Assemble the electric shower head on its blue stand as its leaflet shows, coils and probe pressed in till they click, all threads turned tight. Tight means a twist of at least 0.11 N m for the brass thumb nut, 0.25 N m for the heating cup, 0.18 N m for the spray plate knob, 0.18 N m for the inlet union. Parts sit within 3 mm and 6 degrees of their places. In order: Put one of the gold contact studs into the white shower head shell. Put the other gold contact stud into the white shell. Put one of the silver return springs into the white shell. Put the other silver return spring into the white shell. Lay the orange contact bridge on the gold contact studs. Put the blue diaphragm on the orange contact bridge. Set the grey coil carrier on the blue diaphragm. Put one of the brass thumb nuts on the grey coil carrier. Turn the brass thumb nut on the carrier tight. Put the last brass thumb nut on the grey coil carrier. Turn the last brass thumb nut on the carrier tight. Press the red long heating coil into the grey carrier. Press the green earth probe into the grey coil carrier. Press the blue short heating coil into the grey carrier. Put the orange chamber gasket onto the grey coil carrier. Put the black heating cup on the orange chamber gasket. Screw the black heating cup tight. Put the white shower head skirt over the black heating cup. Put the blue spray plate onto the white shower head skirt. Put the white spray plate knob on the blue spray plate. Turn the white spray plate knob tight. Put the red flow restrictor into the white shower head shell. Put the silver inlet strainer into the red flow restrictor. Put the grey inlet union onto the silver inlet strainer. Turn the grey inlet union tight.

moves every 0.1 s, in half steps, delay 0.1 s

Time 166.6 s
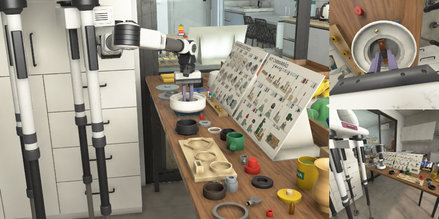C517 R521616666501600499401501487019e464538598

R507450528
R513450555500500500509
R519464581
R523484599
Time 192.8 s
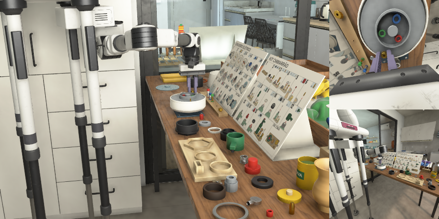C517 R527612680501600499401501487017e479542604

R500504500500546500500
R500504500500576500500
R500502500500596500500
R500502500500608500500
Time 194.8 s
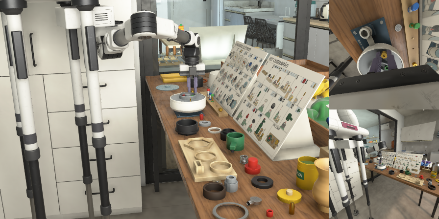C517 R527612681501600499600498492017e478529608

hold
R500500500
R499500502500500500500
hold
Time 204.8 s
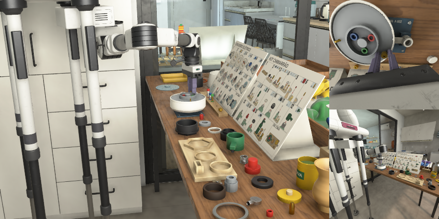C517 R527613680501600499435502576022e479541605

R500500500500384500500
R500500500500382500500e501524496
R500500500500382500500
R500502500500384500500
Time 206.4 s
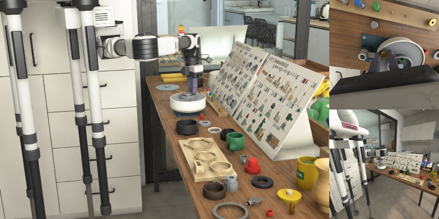C517 R526613680501600499564499423022e479551603

R500500500500460500500
hold
hold
R500500500500500500486
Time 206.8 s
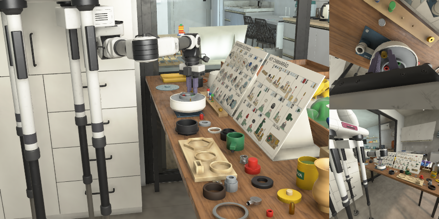C517 R526613680501600499577499436022e479551603

hold
hold
hold
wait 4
R500500500500524500500e503504503
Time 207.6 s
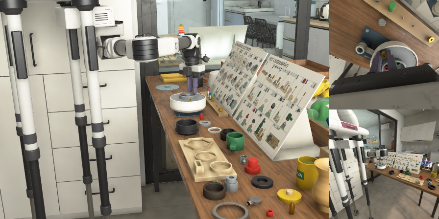C517 R526613680501600499577499436017e479551603

R500500500500552500500
R500500500500582500500
R500500500500602500500
R500500500500614500500
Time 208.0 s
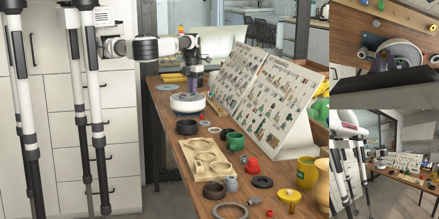C517 R526613680501600499544499410017e479550603

R500500500500618500500
R500500500500618500500
R500500500500616500500e500496500
R500500500501616498500
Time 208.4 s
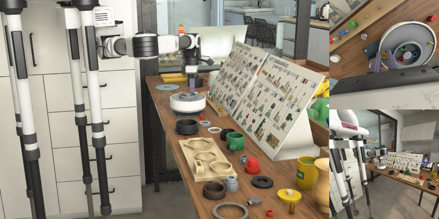C517 R526613680501600499465499406017e479548603

R500500500501612498500
R500500500500586500500
R500500500500558500500
R500500500500542500500
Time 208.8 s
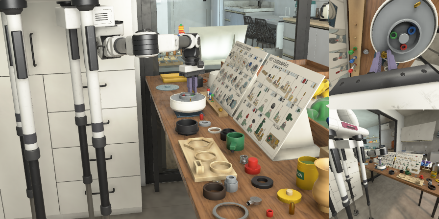C517 R526613680501600499412500453017e479547604

R500500500500540500500
R500500500500540500500
R500500500500544500500
R500500500501568498500
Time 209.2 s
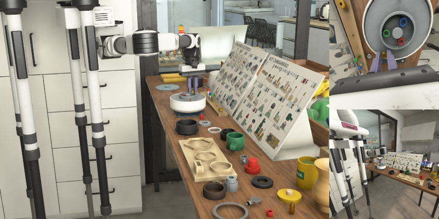C517 R527613680501600498403501476017e479546604

R500500500501596498500
R500500500501612498500
R500500500501616498500
R500500500501616498500
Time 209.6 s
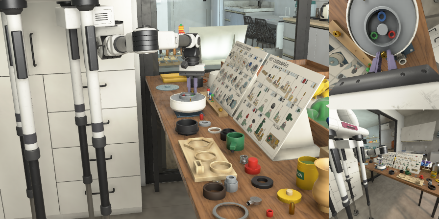C517 R527613681501600499414502551017e479543604

R500500500501616498500e499492502
R500500500500618500500
R500500500500618500500
R498500499501616498500
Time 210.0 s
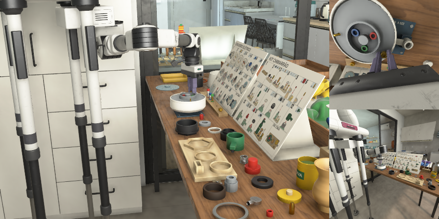C517 R527613680501600499469502595017e479540605

R498500499501616498500
R498500499500618500500
R498500499502618501500
R498500499502616501500
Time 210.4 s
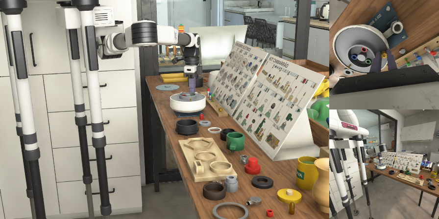C517 R527613680502600499548500588017e479536606

R500500500500616500500
R501500498500618500500e502484507
R501500498500614500500
R501500498500596500500
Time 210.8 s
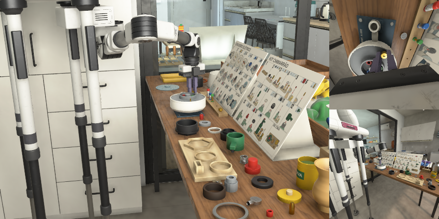C517 R527613681501600499597499525016e479533607

R499500497500572500510
R499500497500540500506
hold
R499500497500502500500
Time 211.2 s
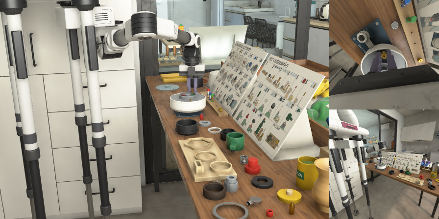C517 R527613681501600499598499482016e479531607

hold
hold
hold
hold
R500500500500476500500
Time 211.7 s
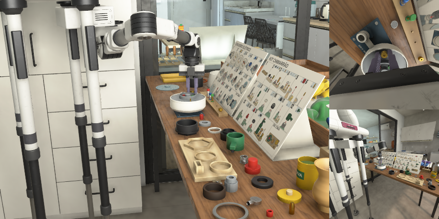C517 R526613680501600499598499482022e478531607

R500500500500448500500
R502500501500418500500
R500500500500398500500
R499500502498386499500e504526495
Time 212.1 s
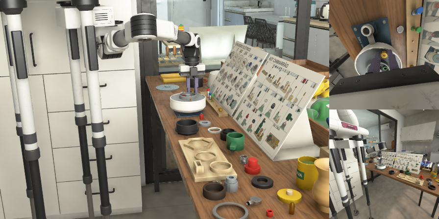C517 R527613680501600499595499532022e478533606

R499500502498384499500
R502500501499384502500
R501500498499384502500
R500500500500382500500
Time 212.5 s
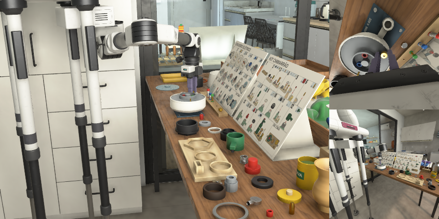C517 R527613680501600499541501591022e479538605

R499500502500382500500
R500500500500384500500
R500500500500384500500
R500500500500384500500
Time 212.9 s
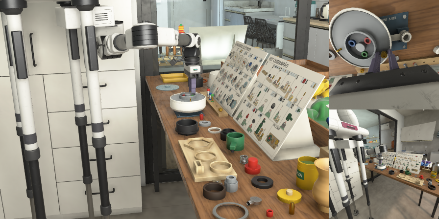C517 R527613680501600499461501592022e479541605

R500500500500382500500e503520499
R500500500500382500500
R500502500500384500500
R500500500498384499500
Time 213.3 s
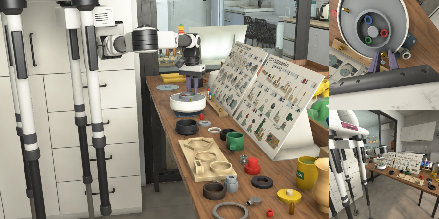C517 R527613680501600499406501535022e479544604

R500500500498384499500
R500500500500382500500
R500500500499382502500e503518499
R500500500499384502500
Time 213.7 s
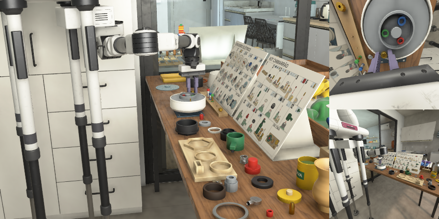C517 R526613680501600499411501455022e479547604

R500500500500384500500
R500500500500384500500
R500500500500382500500
R500500500500382500500
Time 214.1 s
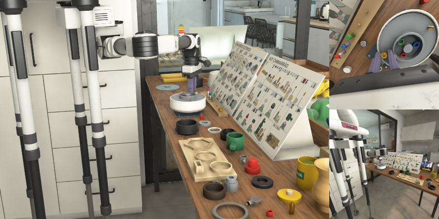C517 R527613680501600499482499402022e479549603

R500500500498384499500
R500500500498384499500
R499500502497386501500e506512502
R500500500499404502500
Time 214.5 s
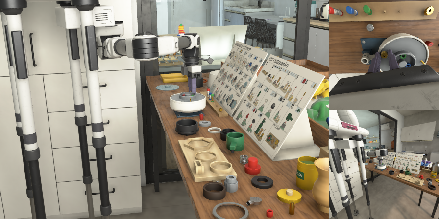C517 R526613680501600499551498414022e479551603

R500500500500430500500
R500500500500462500500
hold
R500500500500498500500
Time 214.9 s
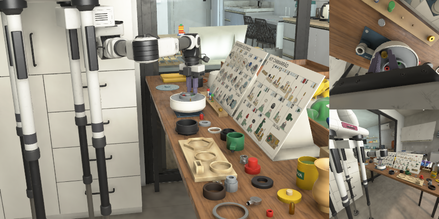C517 R526613681501600499576498435022e479552603

R501500498500500500486
hold
hold
hold
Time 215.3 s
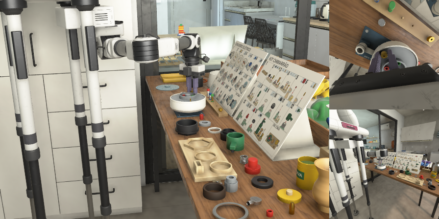C517 R526613680501600499576498435018e479552603

hold
hold
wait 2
R500500500500522500500
R500500500500548500500
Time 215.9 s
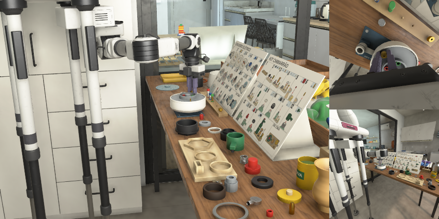C517 R526613680501600499573499432017e479552603

R500500500500578500500
R500500500500598500500
R500500500500610500500
R500500500501612498500
